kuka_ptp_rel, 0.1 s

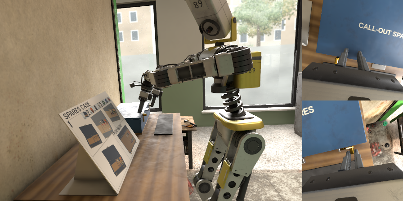R joints 96 96 -115 120 -115 58 -139, 362 -434 85, 34 -7 -94, -16 -99 2, 12. L joints 79 -18 -91 65 59 -83 77, 443 -184 113, 34 -5 -94, -15 -99 0, 28. Torso joints 444. Base. Camera 408 1011 403, -3 -98 -19, -100 4 -6

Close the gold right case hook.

R: PTP_REL {A1 0.10, A2 -0.42, A3 0.46, A4 0.66, A5 -0.02, A6 0.77, A7 0.92}
R: GRIP(7.8)
L: PTP_REL {A1 0.01, A2 -0.08, A3 -0.01, A4 -0.10, A5 0.01, A6 -0.01, A7 -0.02}
L: GRIP(28.5)
